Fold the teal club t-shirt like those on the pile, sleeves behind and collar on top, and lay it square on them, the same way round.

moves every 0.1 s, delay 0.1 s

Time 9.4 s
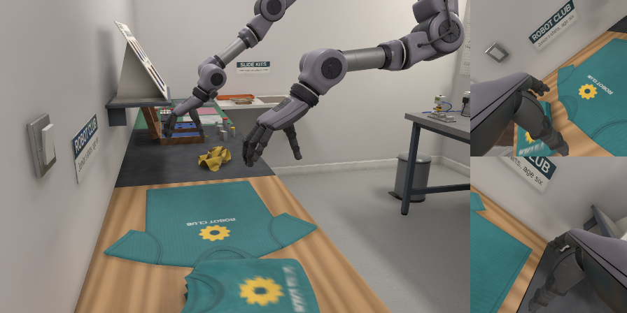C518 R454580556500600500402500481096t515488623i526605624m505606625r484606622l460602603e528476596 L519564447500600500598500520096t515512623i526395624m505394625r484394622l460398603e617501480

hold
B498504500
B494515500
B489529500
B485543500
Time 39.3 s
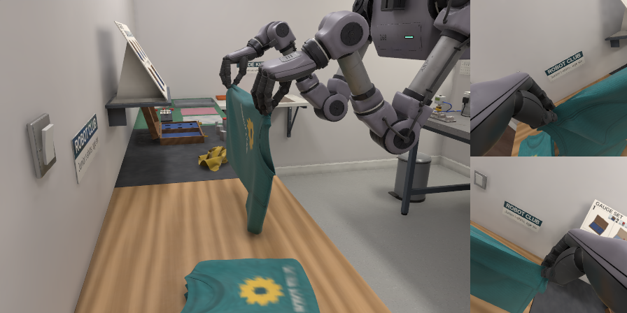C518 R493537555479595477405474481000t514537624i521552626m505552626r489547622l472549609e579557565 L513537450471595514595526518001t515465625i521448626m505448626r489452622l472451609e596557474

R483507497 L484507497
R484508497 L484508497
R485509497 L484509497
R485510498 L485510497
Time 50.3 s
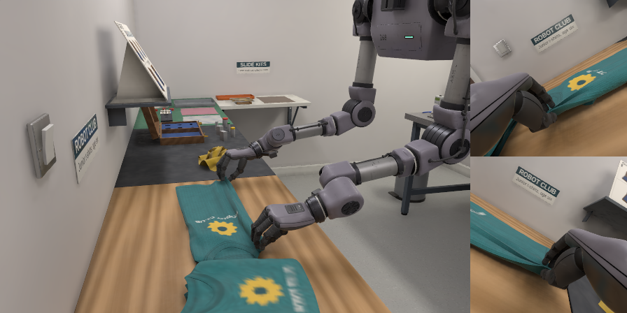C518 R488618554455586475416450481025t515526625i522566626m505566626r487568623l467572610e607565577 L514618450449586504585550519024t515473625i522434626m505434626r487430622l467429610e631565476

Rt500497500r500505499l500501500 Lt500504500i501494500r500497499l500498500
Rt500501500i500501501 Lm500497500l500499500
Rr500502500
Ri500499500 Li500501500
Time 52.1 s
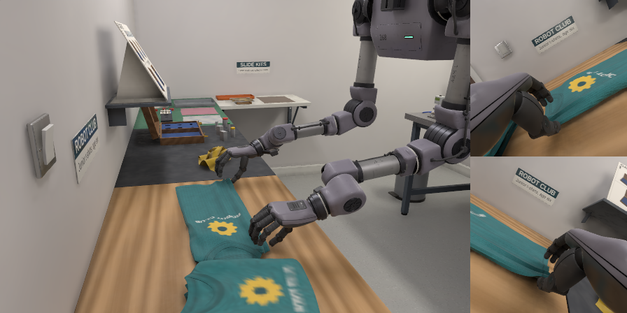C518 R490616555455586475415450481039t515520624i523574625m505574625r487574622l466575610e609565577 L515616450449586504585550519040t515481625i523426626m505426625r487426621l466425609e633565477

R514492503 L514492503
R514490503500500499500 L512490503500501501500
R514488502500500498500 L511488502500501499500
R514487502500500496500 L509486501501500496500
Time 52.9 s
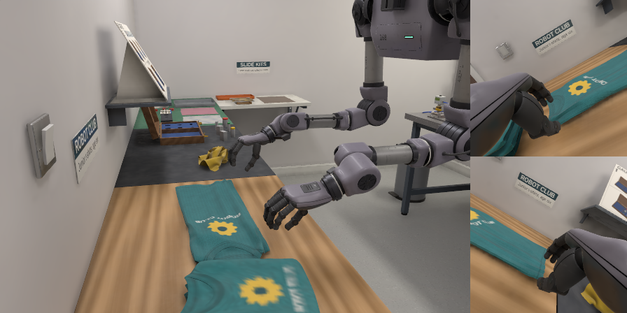C518 R502606557464590475411458480039t515520624i523574625m505574625r487574622l466575610e621564578 L525606452456590507589542519040t515481625i523426626m505426625r487426621l466425609e642564480

R508482501501500493500 L503480501502500493500
R505481501501499493500 L501480501502500493500
R502481501501499494500 L501481501502500494500
R501481501501500494500 L501481500502501494500
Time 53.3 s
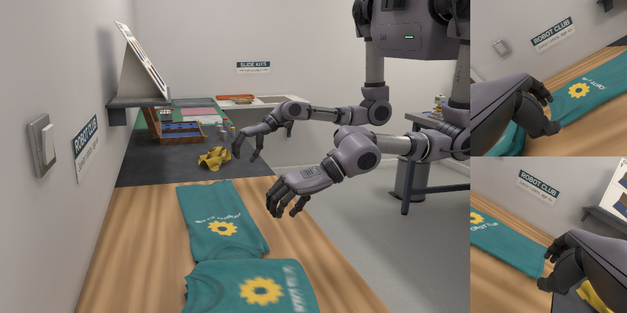C518 R506598558474593476407468479039t515520624i523574625m505574625r487574622l466575610e621564578 L526597452466594510593531520040t515481625i523426626m505426625r487426621l466425609e640564481

R501481500501500494500 L501481500501501494500
R500482499501500494500 L500483499501500494500
R500483500501500494500 L500484500501500495500
R499484500501500495500 L500485501501500495500
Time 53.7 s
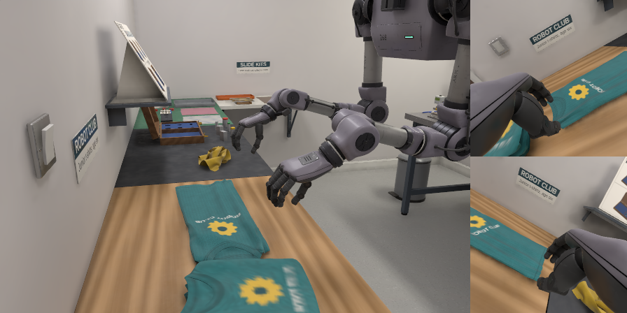C518 R506591558480595478405476479039t515520624i523574625m505574625r487574622l466575610e618565577 L527591452473596512595524521040t515481625i523426626m505426625r487426621l466425609e637564481

R500486500501500495500 L500487500501500496500
R500488500501500496500 L500489500501500496500
R500491500501500497500 L500492500
hold
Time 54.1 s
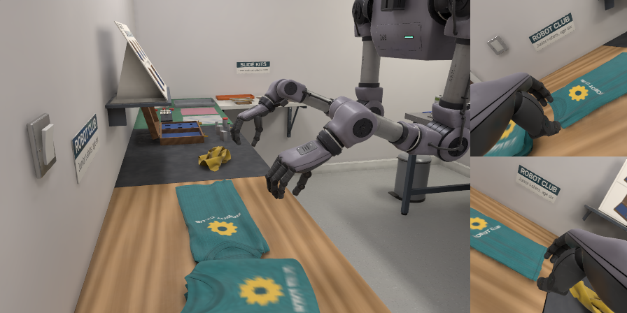C518 R506586558486597479404482479039t515520624i523574625m505574625r487574622l466575610e614565575 L527586452479597513596518521040t515481625i523426626m505426625r487426621l466425609e633564481

hold
R500500500
hold
hold
hold
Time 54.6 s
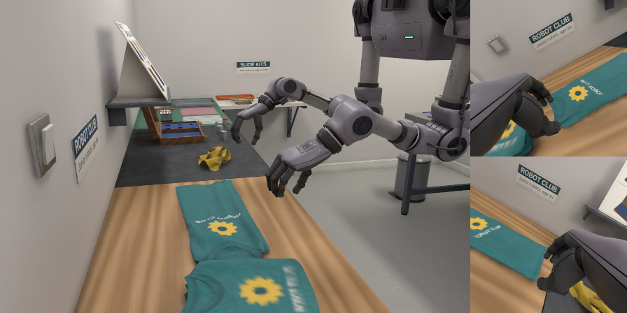C518 R506585558487597479404483479039t515520624i523574625m505574625r487574622l466575610e613565575 L527585452479597513596518521040t515481625i523426626m505426625r487426621l466425609e632564481

L499500500
hold
hold
hold
R499501498500498500500t500498500i500502500m500501500r500501500l500501500 L499501502500503500500t500501500i500498500m500499500r500498500l500498500
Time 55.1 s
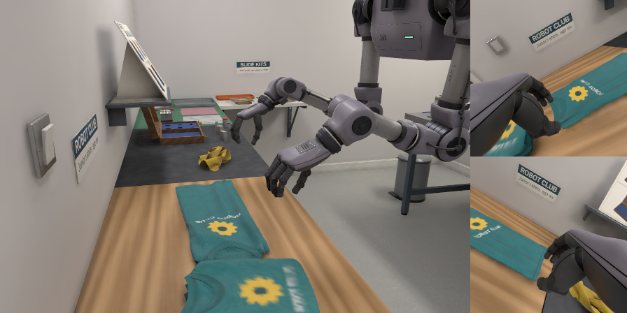C518 R506585558487597479404483479039t515520624i523574625m505574625r487574622l466575610e613565575 L527585452479597513596518521040t515481625i523426626m505426625r487426621l466425609e632564481

R497502495500497500500t500495500i500505500m500505500r500505500l499505500 L497502503499506499500t500505500i500495500m500495500r500495500l499495500
R496503493501497500500t500491500i501508500m500508500r499508500l498508500 L495503503499508499500t500508500i501492500m500492500r499492500l498492500
R496503493501496500500t500493500 L495503503499509500500l499494500
R496503492501496499500 L496504503499510500500
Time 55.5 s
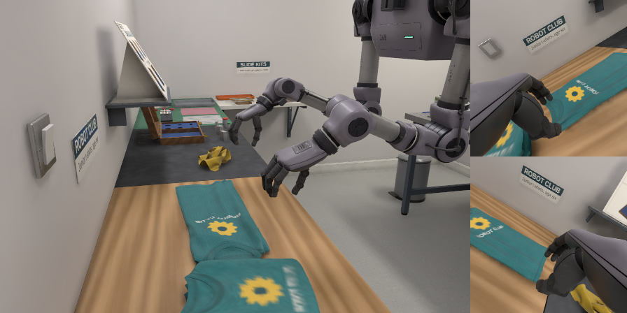C518 R505586556488597480405483474053t515513625i524581625m505581625r486581622l465582610e611565573 L525586454481597514598518510053t515487625i524419626m505419625r486419621l465418609e630565478

R495503492501496499500 L495504504499510499500
R494503491500495500500 L494503504499511499500
R494503491501495500500 L494503504499511500500
R495504491501495500500 L495505506499512500500
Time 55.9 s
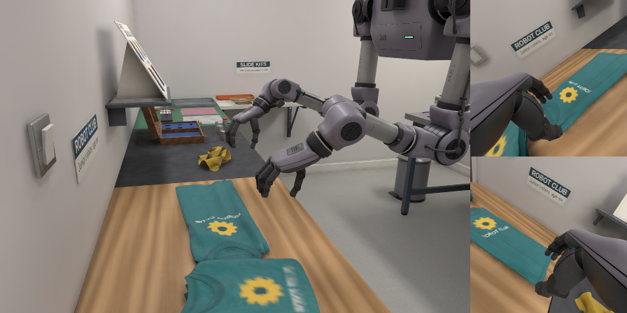C518 R503587552491598480407484467055t515512624i524582625m505582625r486582622l464583610e607565571 L523588455484598515598517495056t515489625i524418625m505418625r486418621l464417609e627565473

R495504490501495500500 L494504505499512499500
R494504490501494499500 L493504505499513499500
R493504489501494499500 L493504506499514499500
R493504488501494499500 L494505507499514499500
